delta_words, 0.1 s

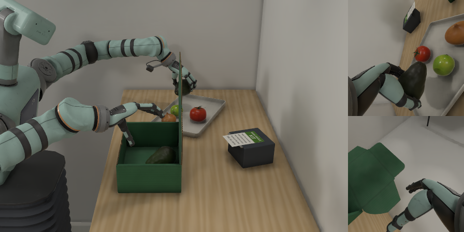R -71 507 991, 58 76 27, 69 -65 33, 81, tips 13 -10 103, 18 89 104, 3 90 105. L 43 668 1668, 19 94 27, -88 4 48, 56, tips 13 -3 105, 18 -72 106, 3 -72 105. Base. Camera 1627, 0 43 90, 100 0 0

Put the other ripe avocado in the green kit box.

R right 0t500500500i500500500m500500500 L left 25 up 11 near 54 tipnear 1 cw 4 close 15t500487500i499507500m500504499 B500500500
